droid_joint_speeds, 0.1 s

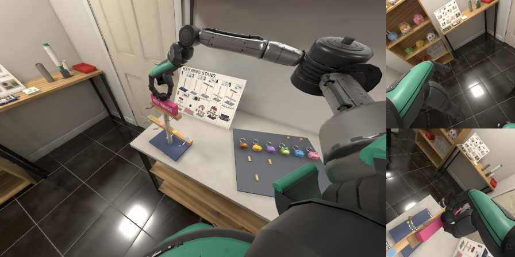R joints 103 48 -94 91 106 -56 -15, 550 -121 1109, 1 1 -100, 57 82 2, 24, tips 15 27 124, 24 66 125, 6 66 125, -10 41 57, -22 41 52. L joints 82 132 -40 126 108 -82 41, 252 463 1277, 11 -17 -98, -82 -57 1, 96, tips 15 12 123, 21 -106 124, 4 -106 125, -13 -107 122, -28 -104 102. Torso joints 322. Base. Head -25 43. Camera 97 -35 1380, 63 -31 -71, -42 -91 2

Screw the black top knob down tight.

[0.39, -0.05, -0.40, 0.57, -1.46, -0.11, 2.82, 0.91, 0.000, 0.000, 0.000, 0.000, 0.000, 0.000, 0.000, 0.000, 0.000, 0.000, 0.000, 0.000, 0.000, 0.000, 0.000, 0.00, 0.00, 0.00, -0.01, 0.00, 0.00, 0.00, 0.00, 0.000, 0.000, 0.000, 0.000, 0.000, 0.000, 0.000, 0.000, 0.000, 0.000, 0.000, 0.000, 0.000, 0.000, 0.000, -0.001, 0.000, 0.000, 0.00, 0.00, 0.00]
